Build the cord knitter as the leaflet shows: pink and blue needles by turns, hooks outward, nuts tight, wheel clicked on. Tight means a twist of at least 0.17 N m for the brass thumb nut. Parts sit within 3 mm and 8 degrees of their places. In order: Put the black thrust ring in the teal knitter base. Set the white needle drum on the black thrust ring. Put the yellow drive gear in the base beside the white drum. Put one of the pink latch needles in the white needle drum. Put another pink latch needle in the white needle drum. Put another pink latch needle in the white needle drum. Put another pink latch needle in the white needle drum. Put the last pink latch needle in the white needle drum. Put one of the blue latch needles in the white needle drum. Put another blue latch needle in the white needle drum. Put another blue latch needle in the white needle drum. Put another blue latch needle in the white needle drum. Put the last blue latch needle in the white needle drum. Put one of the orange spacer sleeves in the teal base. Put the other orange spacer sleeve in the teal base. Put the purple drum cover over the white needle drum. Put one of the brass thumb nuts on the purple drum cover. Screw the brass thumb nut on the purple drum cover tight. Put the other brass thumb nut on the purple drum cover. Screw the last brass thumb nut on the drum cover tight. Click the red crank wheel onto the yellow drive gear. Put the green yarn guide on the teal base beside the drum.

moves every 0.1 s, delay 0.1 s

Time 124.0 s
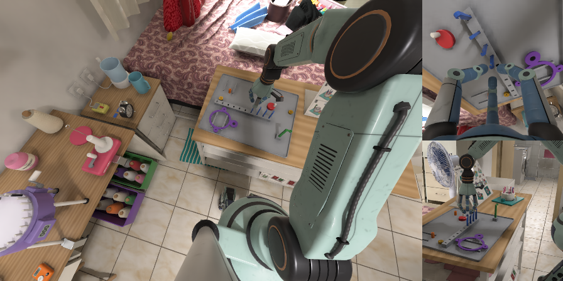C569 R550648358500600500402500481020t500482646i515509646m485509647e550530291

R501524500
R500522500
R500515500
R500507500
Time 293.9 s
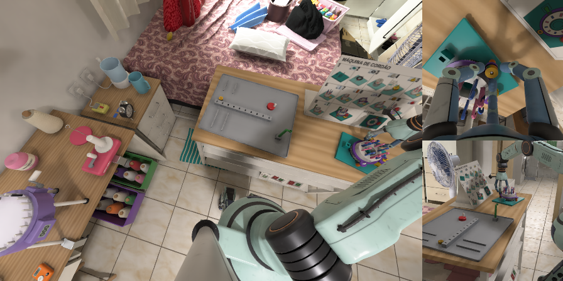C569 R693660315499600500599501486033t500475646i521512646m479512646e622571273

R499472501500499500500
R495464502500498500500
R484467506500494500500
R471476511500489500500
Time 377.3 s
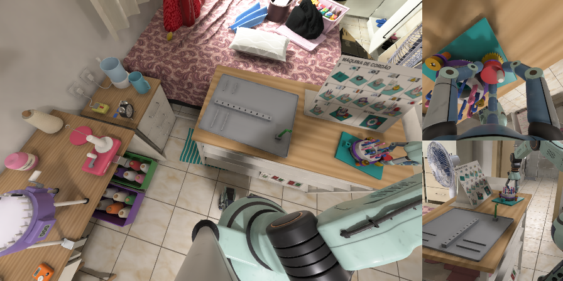C569 R701660291502600501499501400042t500472646i524514646m473516646e626563261

Rt500495500i504502500m496502500
hold
Rt500497500i504502500m499500500
Rt500498500
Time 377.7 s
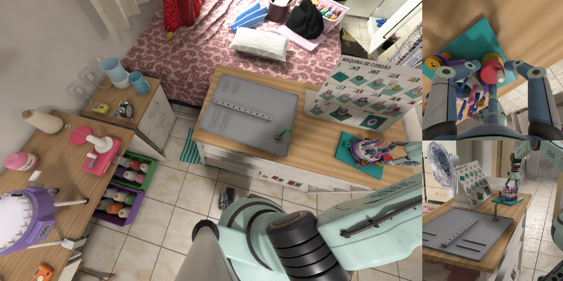C569 R701660291502600501499501400051t500467646i528516647m470518646e626563261

hold
hold
Rm500500501
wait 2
R500492500
R500483500
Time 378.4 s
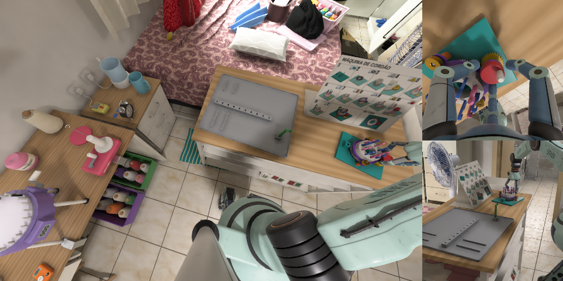C569 R701659291502600501499501400054t500465647i530518647m470517647e626563261

R500474500
R499470500
R492468502500498501500
R482473505500494501500
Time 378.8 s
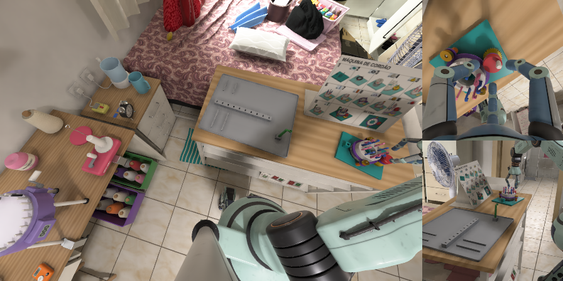C569 R701648291502600501499501400054t500465647i530518647m470517647e624557261

R466482511500489500500
R451492514500485500500t500506500i495497500m506497500
R443497516499483500500t500512500i490494500m511494500
R441498517499482501500t500512500i490494500
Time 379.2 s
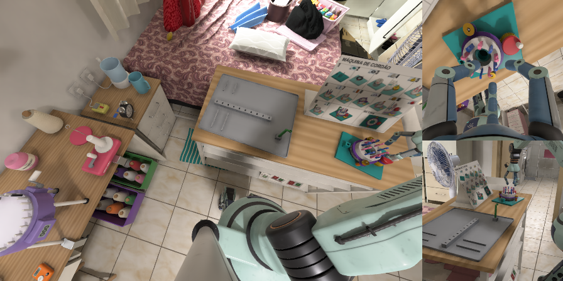C569 R684642295502600501517501401048t500468647i528516647m473516647e614543262

R440498517500482501500t500503499i496497499m505497498
R439498517500482501500t500503500i497498500m503498500
R439497517499482501500t500503499i497498498m504497498
R439497517499481501500t500502500i498499500m501499500
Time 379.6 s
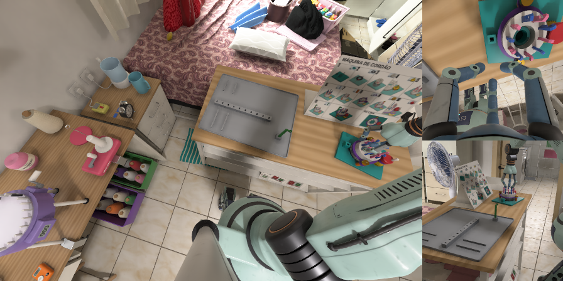C569 R658641303501600501543500410031t500477646i521512646m480511646e599529265

R439498518500481501500t500502499i496498499m504498499
R440498517500482501500t500500501i500500501m499501501
R439498517500482501500t500502499i498499499m502499499
R440498517500482501500t500499501i501501501m498501501
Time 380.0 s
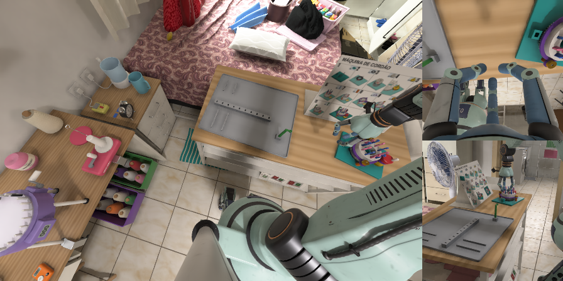C569 R632640310501600501566499425026t500479646i518510646m483510646e584520266

R440498518499481501500
R440497518499481501500
R440498518500482502500
R442498517500482502500
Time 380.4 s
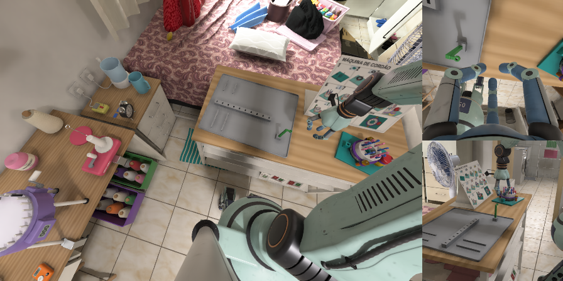C569 R605639317501600500584499447028t500478647i519511646m482511647e571515266

R449502515500484501500
R461506512500488501500
R477512507500493501500
R491514503
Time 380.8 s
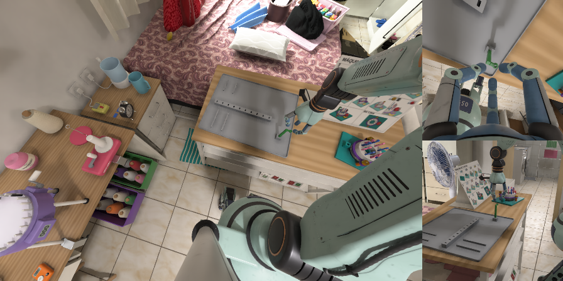C569 R585640323501600500594499466028t500478647i519511647m481511647e563514267

R498510501
hold
hold
hold
R501505499500499500500
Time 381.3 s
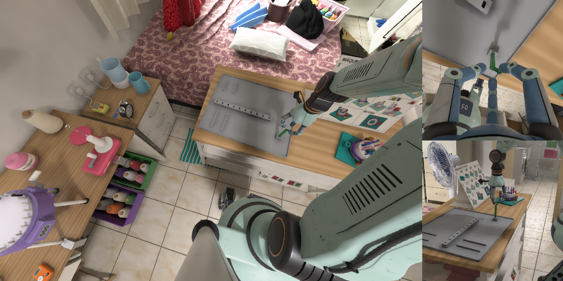C569 R584644323500600500594500467028t500478647i519511647m481511647e563515270

R501512498500498500500
R500520499
R500525500
R500522500
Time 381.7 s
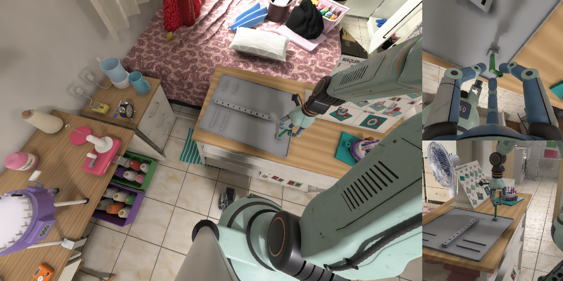C569 R584649323500600500595500468028t500478647i519511647m481511647e564517273

R500515500
R500507500
hold
R500500500
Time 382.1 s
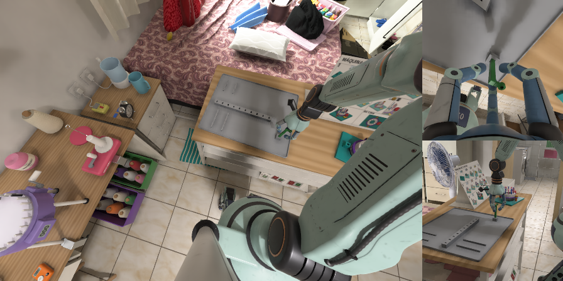C569 R584656322500600500595500468028t500478647i519511647m481511647e566521277

Rt500505500i496497500m504497500
hold
Rt500506500i496497500m505497500
Rt500505500i496497500m505498500
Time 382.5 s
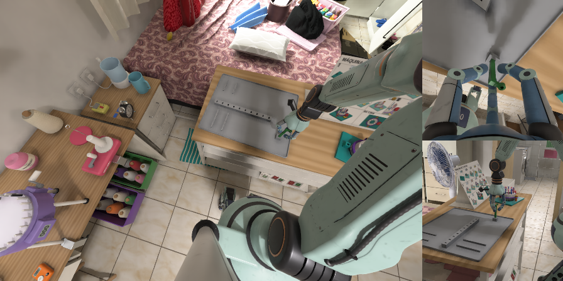C569 R584656322500600500595500468020t500482647i516509647m484509647e566521277

Rt500505500i496498500m505498500
Rt500505500i495498500m505497500
Rt500505500i495498500m505497500
Rt500501499i498499499m502499499
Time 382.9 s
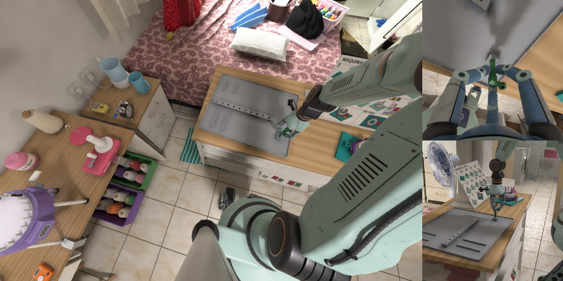C569 R584656322500600500595500468010t500488647i512507647m489507647e566521277

Rt500504497i494496496m506496496
Rt500506496i493495495m508495494
R500497500t500506497i493496496m508496495
R500491500m507497496
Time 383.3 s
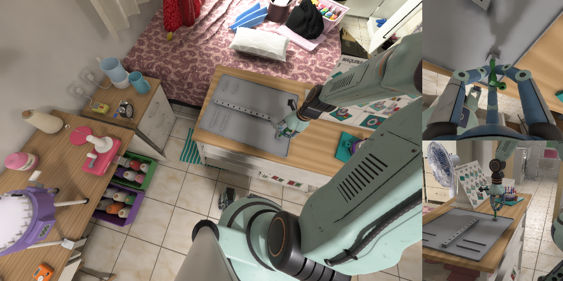C569 R584656322500600500595500468008t500488646i511506646m490506646e566521277

R500483500
R500476500t500505498
R500475500
R500480500500500501500
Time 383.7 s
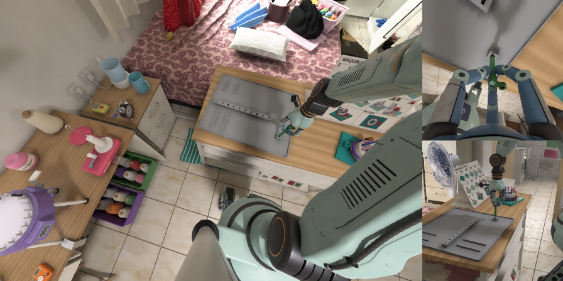C569 R584647323500600500595500468008t500489646i511506646m490506646e564517273

R500488500
hold
hold
hold
R502494500
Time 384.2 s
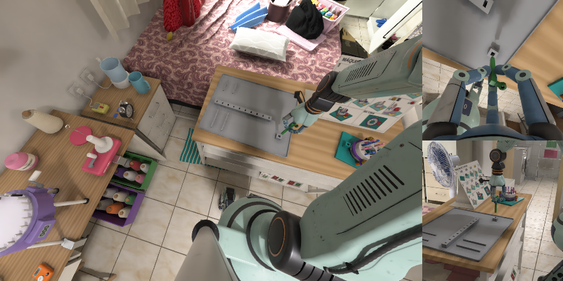C569 R584643322499600500595501468008t500489646i511506646m490506646e563515269

R505487499
R516485497500501500500
R529488495500503500500
R544493494500504499500
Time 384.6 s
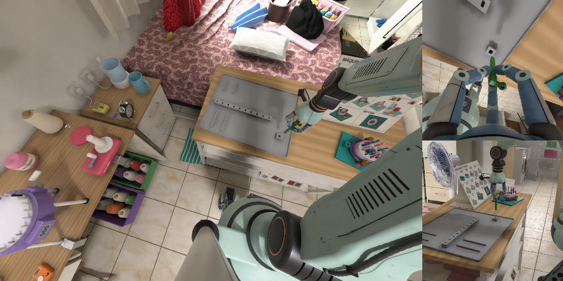C569 R587639322499600500595501468008t500489646i511506646m490506646e563513267

R554496492500505499500
R560498491500505500500
R561498491500505499500
R561498491500505499500
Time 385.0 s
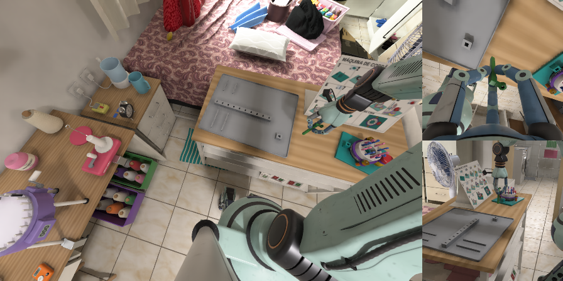C569 R609636319499600501592501461008t500489646i511506646m490506646e572515266

R561498491500506499500
R561498491500506499500
R561498491500505499500
R561498491500505499500i492498497
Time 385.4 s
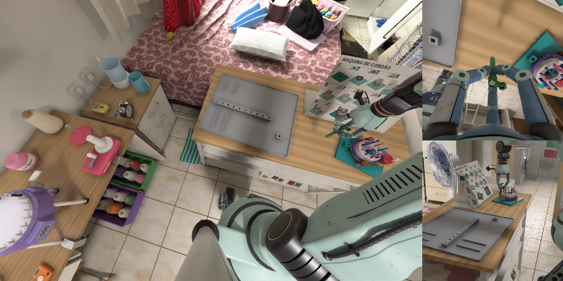C569 R636636315499600501589501454008t500489646i511506646m490506646e584521268

R558499491500505498500
R551502492500505498500
R540507494500504499500
R525517497
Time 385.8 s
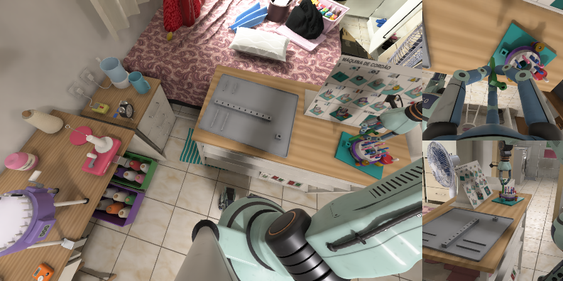C569 R660635312500600500585500447008t500489646i511507647m490506646e598530268

R512525499
R503524500i493496496
R500518500
R499509500
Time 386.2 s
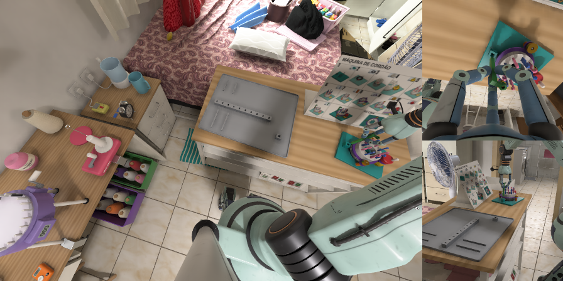C569 R668644311500600500584500445008t500489646i511507647m490506646e604538270

hold
R500500500
hold
hold
R500502501
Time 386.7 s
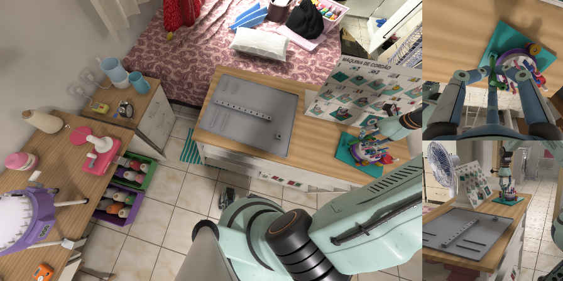C569 R668646311501600500584500446008t500489646i511506646m490506646e605538270

R500504502499499499500
R500506501
R500507501
R500505500
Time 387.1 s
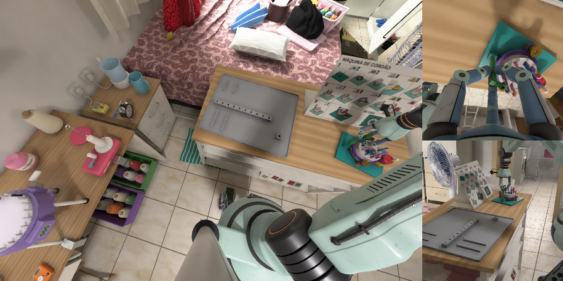C569 R668648311502600500584498446008t500489646i511506646m490506646e605539271

hold
hold
R500505500
R500509500
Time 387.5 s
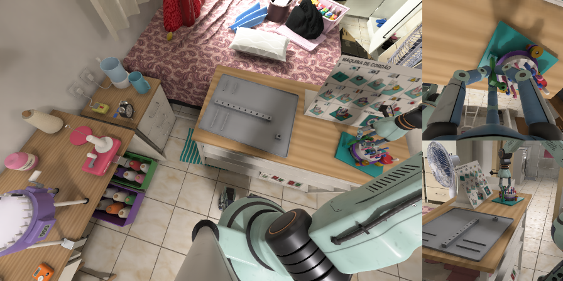C569 R668649311502600500584498446008t500489646i511506646m490506646e605540271

R500510500
R500508500t500503499i494498497m506498498
R500505500t500501499i498499499m502499499
Rt500499500i501500500m499500500
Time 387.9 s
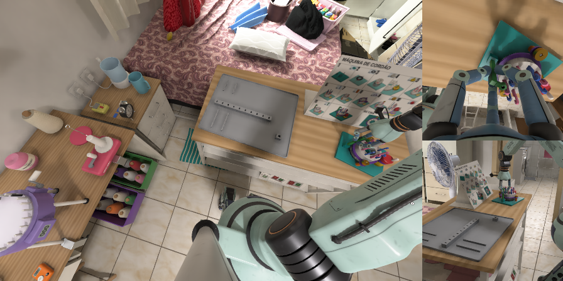C569 R668653311502600500584498446009t500489646i511506647m489506647e606542272

Rt500497500i503501500m497501500
Rt500495500i504503500m496503500
Rt500491500i508505500m492505500
Ri506504500m494504500
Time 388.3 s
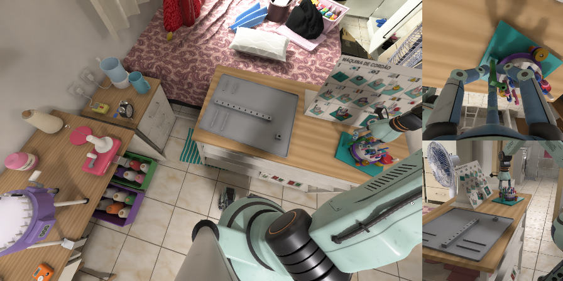C569 R668653311502600500584498446016t500484646i515508647m486508647e606542272

Ri503502500m496502500
hold
hold
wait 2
R500493500
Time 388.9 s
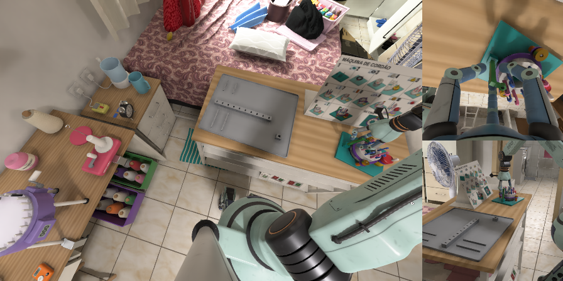C569 R668653311502600500584498446028t500478647i519511647m481511647e606542272

R500484500
R500475500
R499469500t500494500i505503500m495503500
R496462497t500484500i514508500m486508500
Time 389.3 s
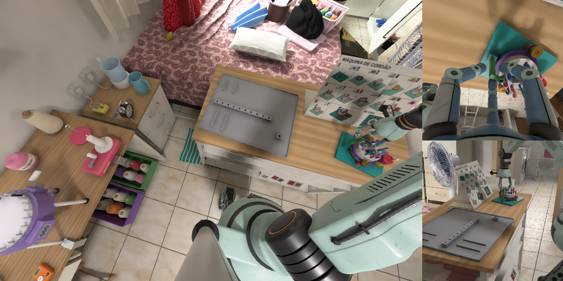C569 R668647311502600500584498446028t500478647i519511647m481511647e605539271

R491460493
R480465486500500501500
R472473480500500502500
R475482483
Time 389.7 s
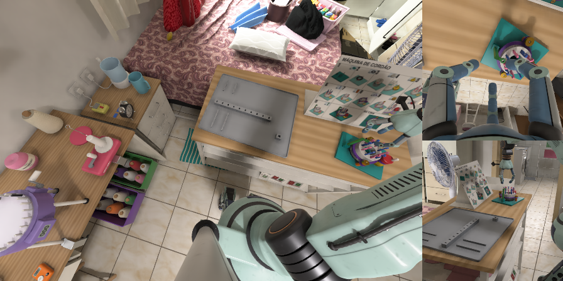C569 R663631308502600500584499446057t500463647i532518647m469518647e597529266

R483489488500500501500
R492496494
hold
hold
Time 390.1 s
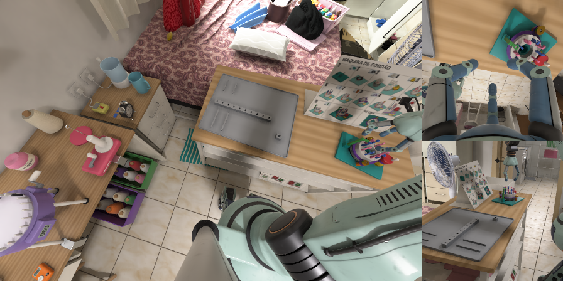C569 R655626302501600501584500446060t500462647i533519647m467519647e591521261

hold
hold
hold
hold
